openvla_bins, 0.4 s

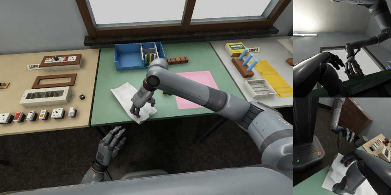R -7 56 639, 15 48 86, -84 52 -15, 67, tips 17 6 124, 28 91 125, 6 89 124, -13 40 66. L -108 169 590, 57 -58 58, 3 72 69, 64, tips 17 -6 123, 27 -87 124, 6 -87 124, -13 -40 67. Base. Camera 1362, 0 -57 -82

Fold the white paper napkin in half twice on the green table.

131 126 129 128 128 128 167 128 128 128 128 126 128 128 127 128 128 128 128 128 128 128 128 128 128 170 128 128 128 128 128 128 128 128 128 128 128 128 128 128 128
